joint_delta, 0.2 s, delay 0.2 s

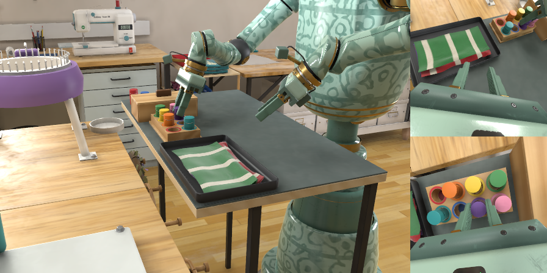R joints 43 14 -47 91 58 -112 82, 533 -98 57, 38 0 -93, 0 -100 0, 29. L joints 87 68 -117 135 32 -47 -103, 408 192 123, 58 -40 -71, -57 -82 -1, 39. Torso joints 414. Base. Camera 884 1049 427, -33 -87 -35, -94 35 1

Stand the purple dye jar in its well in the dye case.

R500500500498499501499515 B500500500
